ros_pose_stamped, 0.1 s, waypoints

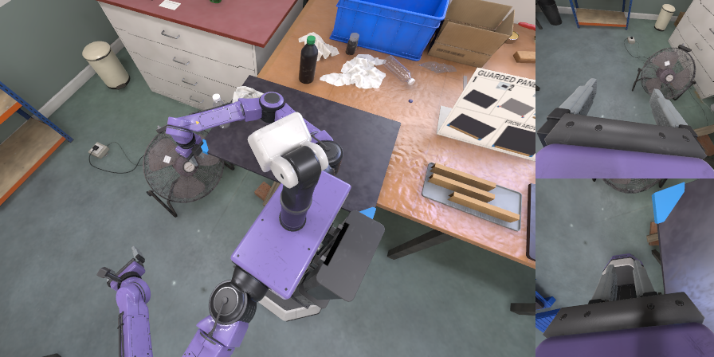R 546 -85 945, 0 0 -100, 3 -100 0, 31. L 520 377 905, 82 -14 -56, -16 -99 0, 94. Base. Camera -18 180 1823, 27 -35 -90, -84 -55 -4
right_pose: {position: {x: 0.5464, y: -0.0847, z: 0.9452}, orientation: {x: 1.000, y: 0.016, z: 0.000, w: 0.002}}
right_gripper: {position: 0.0312}
left_pose: {position: {x: 0.5197, y: 0.3766, z: 0.9048}, orientation: {x: 0.880, y: -0.073, z: 0.468, w: 0.038}}
left_gripper: {position: 0.0940}
base: {forward: 0.0000, left: 0.0000, turn_left: 0.000}

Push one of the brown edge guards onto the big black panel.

right_pose: {position: {x: 0.5447, y: -0.0859, z: 0.9460}, orientation: {x: 1.000, y: 0.017, z: 0.000, w: 0.002}}
left_pose: {position: {x: 0.5189, y: 0.3765, z: 0.9056}, orientation: {x: 0.879, y: -0.073, z: 0.469, w: 0.037}}
base: {forward: -0.1017, left: 0.0105, turn_left: -0.212}
